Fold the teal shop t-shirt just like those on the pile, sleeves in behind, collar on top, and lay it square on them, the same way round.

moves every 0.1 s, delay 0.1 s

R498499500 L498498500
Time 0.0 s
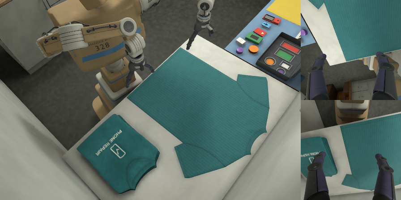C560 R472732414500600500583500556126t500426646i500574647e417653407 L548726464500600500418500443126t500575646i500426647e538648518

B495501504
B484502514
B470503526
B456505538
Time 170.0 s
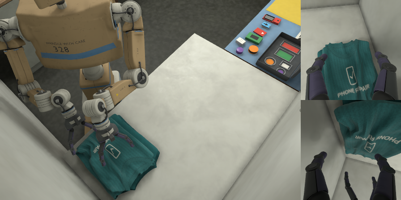C560 R410751340535571439570524568126t500428646i500571646e337732403 L449741324528580447419490442125t500571646i500429646e468719406

B481522500
B478525500
R502497503500500500500 B483519500
hold
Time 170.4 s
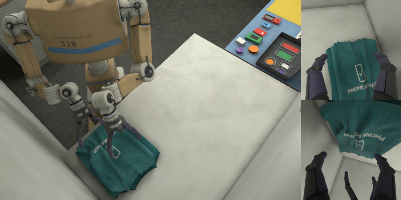C560 R420750351535571438570525567126t500428646i500571646e346733412 L458740334528580447420489442125t500571646i500429646e477719415

hold
hold
hold
R502497505
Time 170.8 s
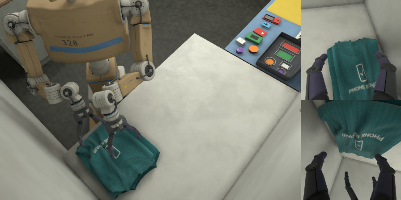C560 R418751350535571439570524568126t500428646i500571646e346732412 L457741333528580447419490442125t500571646i500429646e477718416

hold
hold
hold
hold
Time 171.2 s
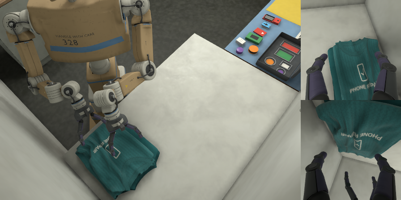C560 R419751350535571439570524568126t500428646i500571646e346732412 L458741333528580447420490442125t500571646i500429646e477719416

hold
hold
Re498491490
Re495484481
Re494479478
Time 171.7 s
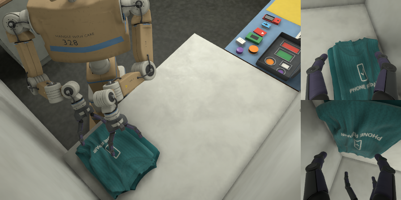C560 R419750350535571438570524567126t500428646i500571646e345729409 L458740333528580447420489442125t500571646i500429646e477719416

Re494476477
R500498501e494474477
R500498501e494471477
Re494468478
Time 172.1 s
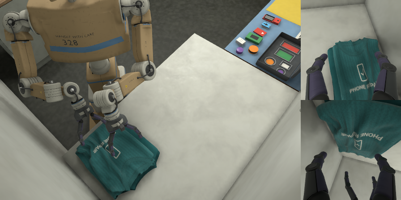C560 R419750350535570438570525567126t500428646i500571646e341719399 L458741333528580447419490442125t500571646i500429646e477719416

Re494465479
Re495464481
Re497462482
Rt500507500i500492500e500464486 L500499502t500492500i500508500
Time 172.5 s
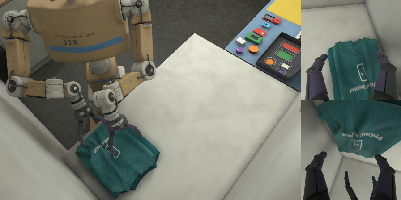C560 R419751350535570438570525567126t500428646i500571646e339704391 L458740333528580447420490442125t500571646i500429646e477719416

R501499504t500512500i500487500 L501500502t500488500i500512500
R503499507502499500500t500511500i500488500 L502502503500499500500t500489500i500512500
R505500511503498500500t500508500i500488500 L503505504500498500500t500492500i500512500
R506501513503498500500t500505500i500488500 L504507505500498500500t500495500i500512500
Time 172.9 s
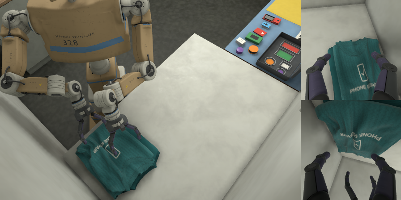C560 R420751352535572440569523568102t500440646i500559647e340699390 L458742334528580448420490441101t500559646i500441647e478719416

R507502516503498500500t500505500i500488500 L506509505500498500500t500496500i500512500
R509503518503497500500t500505500i500488500 L507510506500497499500t500495500i500512500
R510503519504497500500t500507500i500488500 L507510506500497499500t500493500i500512500
R510502519504497500500t500508500i500488500 L507511506500497500500t500492500i500505500
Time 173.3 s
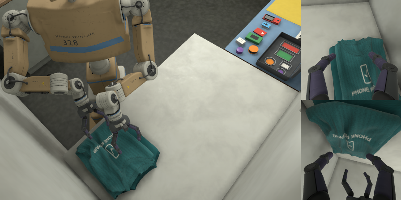C560 R424753358538574445567520572082t500446646i500545647e344701391 L461746336531580449422490438081t500553646i500456647e480721418

R509502519504497500500t500509500i500495500e508499501 L507511506501497500500t500491500i500505500
R509503519504497500500t500509500i500495500 L506511507501497500500t500491500i500503500
R509503519503497500500t500508500 L506511507500497500500t500492500
R510504519504497500500t500508500 L506512506500497499500t500501500i500505500
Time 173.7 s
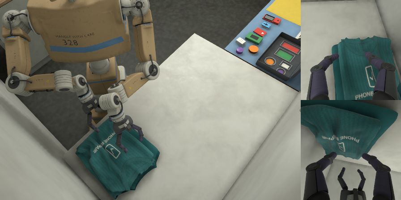C560 R428755366540577451564515576063t500457646i500537647e348701391 L464752338533581451425491434064t500542646i500462647e482724420

R509506517504497500500t500503499i500493499 L507513506500497499500t500491499i500519497
R508509515504497500500t500511498i500482496 L506514507500497500500t500496499i500506499
R505510510503498500500t500504499i500494499 L505512507500498500500t500486498i500513497
R503510507502498500500t500501500i500506501 L504510506t500501500i500490501
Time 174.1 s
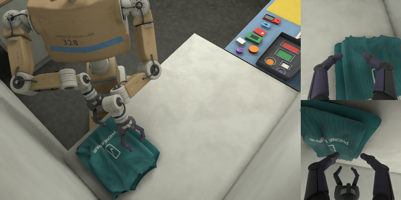C560 R433758372542580457560511579043t500466645i500526645e350704393 L467758340536581453428491431046t500536646i500473645e483726422

R502508505t500497501i500511502 L502508505500499500500
R501505503501499500500 L501506504501498500500t500506501
R500502502
hold
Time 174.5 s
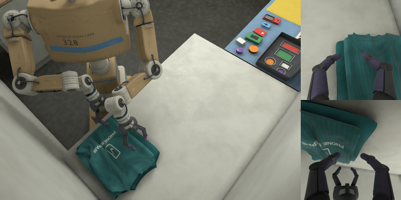C560 R434762374543581459559509580053t500465646i500534646e350705393 L469762342537581454429492430056t500537646i500464646e484727423

hold
hold
hold
R499501501 L500501501
R499504500 L499505501
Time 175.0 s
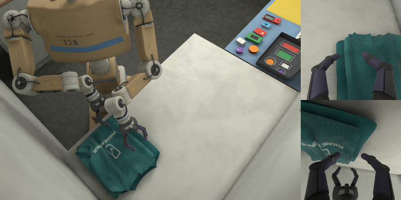C560 R434763374543581459559509580053t500465646i500535646e350706393 L469763342537581454430492430057t500537646i500464646e484727423

R498508499 L499509501
R497512499 L499511501
R497516499 L499515501
R497518499 L499518501
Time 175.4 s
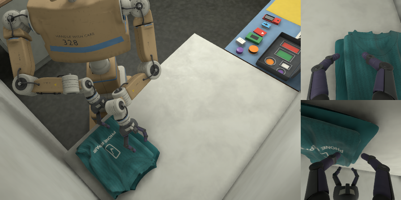C560 R433768373543581459559510580053t500465646i500535646e348708394 L469768341537581454430492429057t500537646i500464646e482729424

R498516500 L499516500
R498513501 L499512500
R498510501 L499510501
R499507501 L499507502
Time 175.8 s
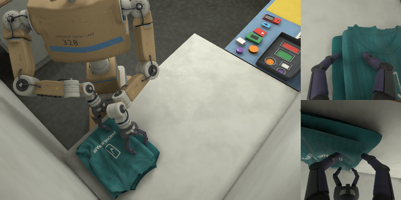C560 R433775373543581459559509580053t500465646i500535646e347711395 L468775341537581454430492429057t500537646i500464646e480730426

hold
hold
L500500501
R499500500t500499500
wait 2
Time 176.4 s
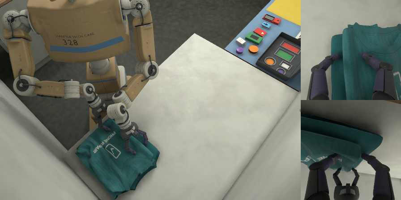C560 R433776373543580459559510580053t500465646i500535646e346711396 L468776341537581454430492430057t500537646i500463646e480731426

Li500499501
hold
Rt500504500i500495500 Lt500495500i500505500
R499500500 L499500500499500500500i500505500
R498500499499500501500t500505500 L498500499t500495500
R498500498t500505500i500495500 L498500499499500501500t500495500i500505500
R498500498t500504500i500496500 L498500498t500495500i500505500
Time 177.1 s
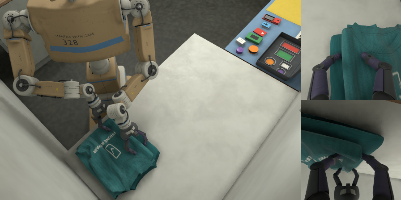C560 R432776372542580458559511580046t500468646i500531646e346711396 L467776341536580453430491430050t500534646i500467646e479731426

R498500498499500501500t500504500i500496500 L497500498499500501500t500495500i500505500
R498500498t500504500i500496500 L497500499499500501500t500495500i500505500
R498500498499500501500t500504500i500496500 L498500499499501501500t500495500i500505500
R497500498498500501500t500504500i500496500 L498500499498501501500t500495500
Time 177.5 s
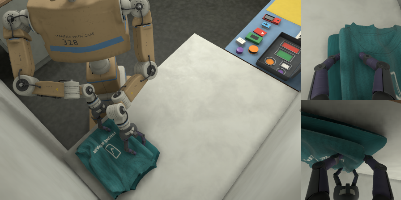C560 R431776371541580457559512580036t500473646i500526646e346711395 L466776340535580452430488430039t500528646i500472646e478731426

R498500499498500501500t500504500i500496500 L498499499498500501500t500495500i500504500
R498500499498500501500t500504500i500496500 L498499499499500502500t500495500i500504500
R498500498498500502500i500496501 L497500498498500502500t500495500i500504500
R497500498498500502500t500504501i500496501 L497500499498500502500t500495500i500504500
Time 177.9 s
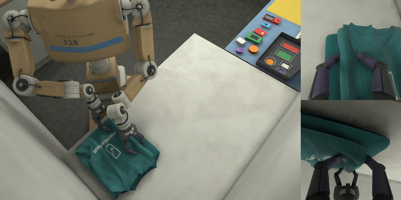C560 R431776370540580455558516580028t500478645i500523646e347711395 L465776338532580450430485430029t500522646i500477646e478731427

R497500498498500501500t500503501i500495500 L498499499498500502500t500495500i500504500
R498500498498500501500t500504501i500494500 L498499499t500495500i500504500
R498500498t500505500i500494500 L498499499t500495500i500504500
R498500499t500505500i500494500 Lt500495500i500504500
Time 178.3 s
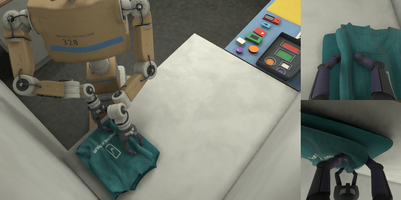C560 R430776369539579453558519579020t500482646i500519647e347710395 L465776338531579448430481431020t500517646i500480646e477732427

R498500499t500506500i500494500 L499500500t500495500i500505500
Rt500506500i500493499 Lt500494500i500499500
Rt500502499i500492499 Lt500494500i500499500
Ri500492499 Lt500498499i500502499
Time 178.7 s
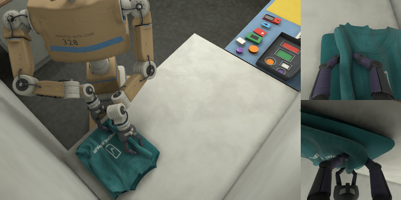C560 R429776369539579452558519579014t500486647i500516648e346710395 L464776337531579447430481431016t500513647i500481647e477732427

Rt500512495i500483493 Lt500489495i500518494
Rt500523489i500470483 Lt500479488i500532485
Rt500530484i500461474 Lt500473484i500538478
Ri500465477 Lt500475485
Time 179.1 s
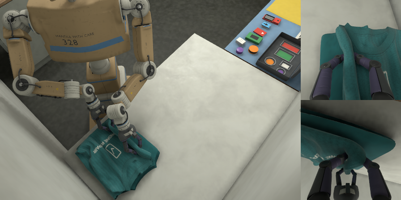C560 R429776368539579452558520579004t500488645i500509645e346710395 L464776337530579447430481431003t500509645i500490644e477732427

Li500531481
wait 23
R500498502 L501498503
R501496502 L502495503
R502494503 L502493503
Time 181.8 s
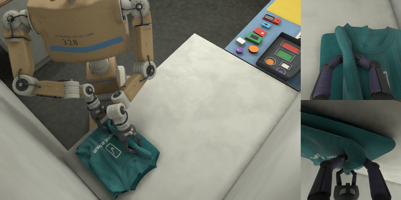C560 R429775368539579452558519579003t500490645i500509645e347710395 L464775337531579448430481431002t500509645i500490644e477732427

R502493504 L502492504
R503494505 L503494505
R504495506 L504496505
R504497507 L504497506
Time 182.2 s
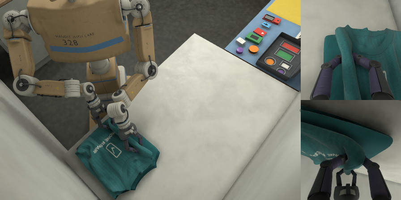C560 R431773370538579453558519579003t500490645i500509645e348710395 L465773338531580448430481431002t500508645i500490644e480732427

R504498507 L504497506
R503499505 L503498506
R502499504 L503499505
R502498504 L502499504
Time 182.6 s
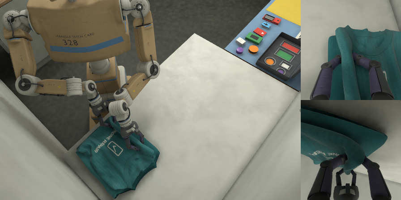C560 R432773371538579453558519579003t500490645i500509645e350710396 L467773340531579448430481431002t500508645i500490644e482733429

R502498504 L501498503
hold
hold
hold
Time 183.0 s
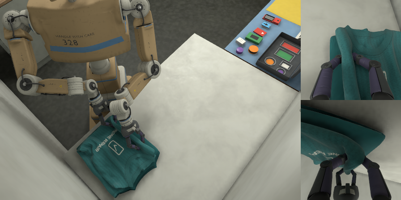C560 R433773372538579453558519579003t500490645i500509645e351711396 L468773341531580448430481431002t500508645i500490644e482733429

hold
R500498503501500499500t500524486i500466478 L501498503501500499500t500477487i500531482
R501498504503500499500t500514492i500478487 L503498505502500498500t500488493i500519490
R502498505503500498500t500491500i500505499 L503498505502500497500t500510500i500495500
R502498506503500498500t500476501i500524501 L503498505502500497500t500526502i500476503
R502498506503500498500t500473501i500529501 L503498505503500498500t500528501i500472503
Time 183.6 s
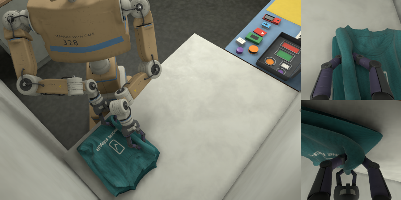C560 R434773374540580455558515580008t500486645i500510644e350711396 L469773342533580450430485430007t500513644i500489643e484732428

R502498505503500498500t500478501i500526502 L503497504503500498500t500521501
R502498505503500498500t500492500i500511500 L502497504502500497500t500508500i500490501
R502498505503500498500t500499500 L502497505502500497500t500501500i500497500
R502497505503500498500t500502500i500499500 L503498505503500498500t500499500
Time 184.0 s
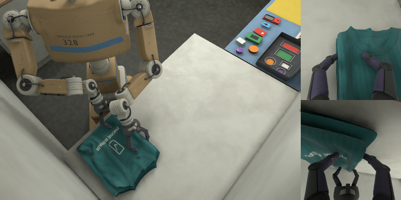C560 R435773376543581459559510580059t500461646i500537646e350712396 L471773344536580453429491430057t500538646i500464647e485731427

R502497504503500498500 L503497504503500498500
R502498504502500498500 L502497504502500498500
R501498504502500498500 L502497504502500498500
hold
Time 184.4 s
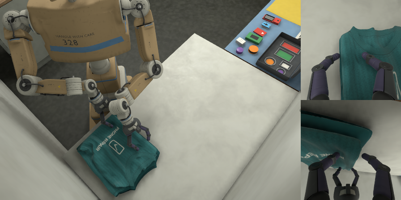C560 R437772377545581462559505581057t500463646i500536646e349712397 L472772346539581456429495430057t500537646i500464647e485730427

hold
hold
R499495501 L500495501
R499490501 L500490501
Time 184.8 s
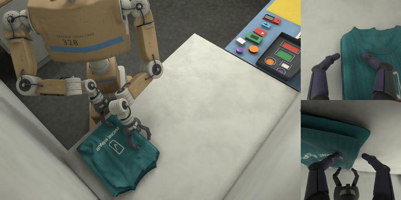C560 R437772378545581463559504581056t500463646i500536646e349712396 L472772346539581456429496430057t500537646i500464647e486730427

R500486501 L499486502
R500483501 L499484502
R500481501e504488495 L499480501
R499481501 L500480501
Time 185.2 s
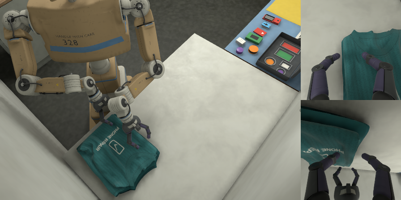C560 R437765378546581463559504581056t500463646i500536646e350709395 L472765346539581456429496430057t500537646i500464647e487728425

R499487501 L500487501
hold
hold
R499498501 L499498501
hold
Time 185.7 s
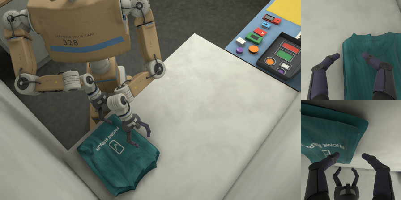C560 R437762378546581463559504581056t500463646i500536646e351707394 L472762346539581456429496430057t500537646i500464647e488727424

Rt500494500i500506500 L499498501t500506500i500494500
R499495500t500482500i500518500 L499495500t500518500i500482500
R498490500t500471500i500529500 L498490500t500529500i500471500
R497485499499501499500t500468500i500531500 L497485500t500531500i500469500
R497483499498501499500t500480500i500523500 L497482499499500501500t500520500i500478499
